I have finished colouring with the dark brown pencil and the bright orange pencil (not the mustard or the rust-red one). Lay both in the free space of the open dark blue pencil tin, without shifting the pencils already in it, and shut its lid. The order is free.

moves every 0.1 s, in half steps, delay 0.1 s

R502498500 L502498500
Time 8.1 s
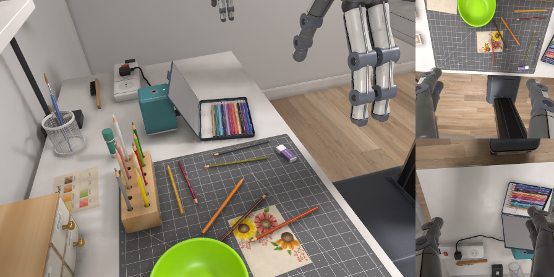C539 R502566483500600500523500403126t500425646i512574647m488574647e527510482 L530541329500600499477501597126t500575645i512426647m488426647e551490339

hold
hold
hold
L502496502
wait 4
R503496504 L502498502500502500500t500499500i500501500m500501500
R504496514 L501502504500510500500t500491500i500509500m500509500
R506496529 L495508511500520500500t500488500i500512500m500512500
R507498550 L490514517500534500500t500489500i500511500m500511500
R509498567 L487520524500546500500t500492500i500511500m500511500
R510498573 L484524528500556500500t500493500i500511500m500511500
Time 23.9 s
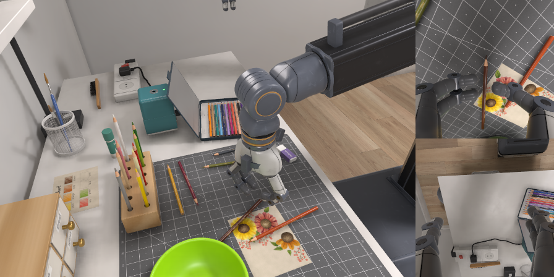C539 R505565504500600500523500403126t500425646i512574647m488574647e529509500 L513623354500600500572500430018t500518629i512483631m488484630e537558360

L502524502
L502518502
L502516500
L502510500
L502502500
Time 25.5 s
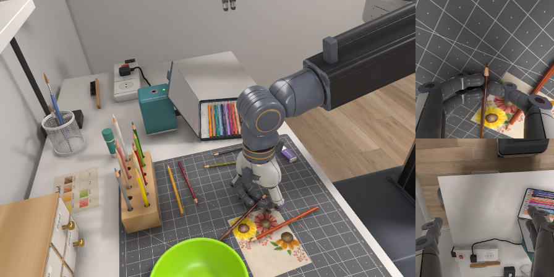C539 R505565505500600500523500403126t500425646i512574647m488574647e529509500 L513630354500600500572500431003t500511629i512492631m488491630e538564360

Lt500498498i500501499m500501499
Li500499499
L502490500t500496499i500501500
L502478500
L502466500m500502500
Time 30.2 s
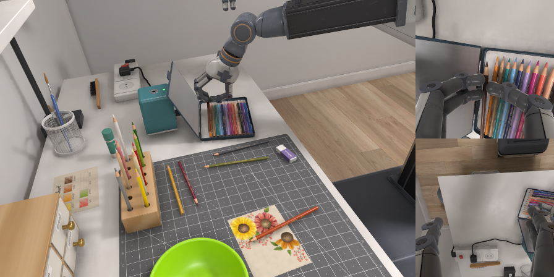C539 R505565505500600500523500403126t500425646i512574647m488574647e529509500 L487620447454588511589545509002t500511629i512492631m488492630e539563432

L494516501502500500500
L494512501
L496506501
hold
L502498500
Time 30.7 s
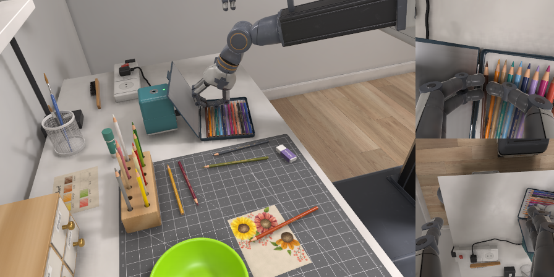C539 R505565505500600500523500403126t500425646i512574647m488574647e529509500 L486624447454588512589545509002t500511629i512492631m488492630e537565432

hold
Lt500495497i500505496
hold
Lt500498499i500503498m500502499
Lt500500499i500500501m500501500
Lt500502500i500498500m500498500
Li500498500
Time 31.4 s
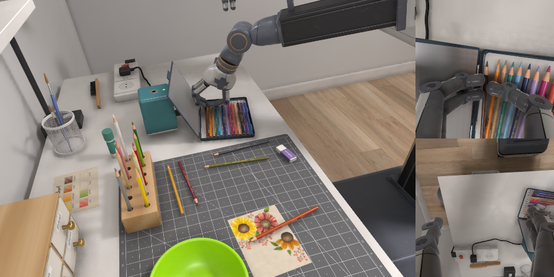C539 R505565505500600500523500403126t500425646i512574647m488574647e529509500 L486624447454588512589545509002t500511629i512492631m488492630e538566432

Li500497500
hold
Lm500499500
hold
hold
L510482497t500508500i500492499m500491500
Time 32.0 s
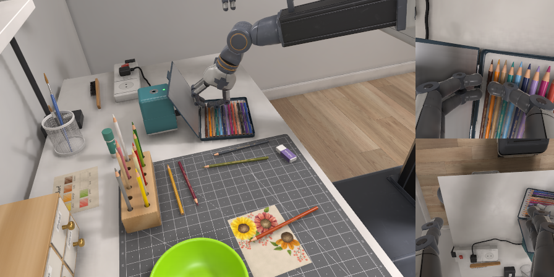C539 R505565505500600500523500403126t500425646i512574647m488574647e529509500 L486624447454588512589545509006t500513629i512489631m488489630e538566432

L515462492498500500500t500516501i500484499m500483500
L514442482496502499500t500518501i500482500m500482500
L506430471491502495500
L492418457489502493500
L477410451487502494500m500497500
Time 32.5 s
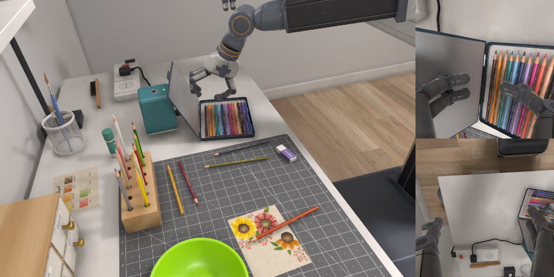C539 R505565505500600500523500403126t500425646i512574647m488574647e529509500 L487610441456590508590543506044t500531630i512471631m488471630e538553429

L460404459490502499500
L446406475495502505500t500500499
L436424486499502508500
L429448495501500508500
L431486497
